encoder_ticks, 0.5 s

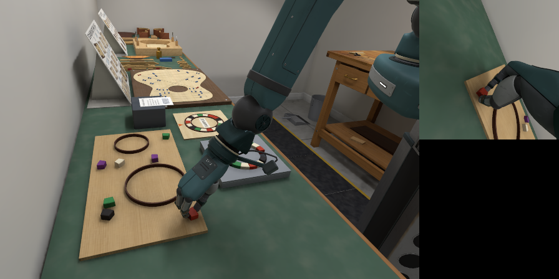R joints -43 61 96 -16 -21, 506 411 29, 20 -12 -97, 51 86 0, 5, tips 16 31 125, 16 59 126, 6 44 66. Torso joints 778. Base. Camera 376 766 429, 23 -83 -51, -95 -31 6
1564,2740,3142,1865,1803,5,16,31,125,16,59,126,6,44,66,778,0,0,2048

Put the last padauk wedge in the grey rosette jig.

1596,2615,3330,1801,1773,0,16,40,122,17,50,123,6,44,65,778,0,0,2048
